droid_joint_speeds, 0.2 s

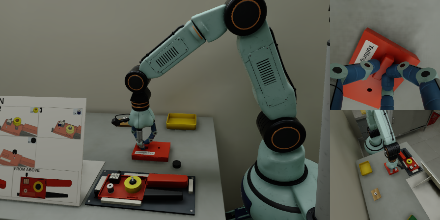R joints 0 7 109 0 51 89, 417 0 37, 1 0 -100, 1 -100 0, 7, tips 0 -16 144, 5 8 142, -5 8 141. Torso joints 143. Camera 237 656 508, 13 -89 -44, -99 -13 -3

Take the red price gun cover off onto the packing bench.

[0.00, 0.01, 0.00, 0.00, 0.00, 0.00, 0.82, 0.000, -0.015, 0.015, 0.013, 0.010, 0.020, -0.015, 0.010, 0.020, 0.000]
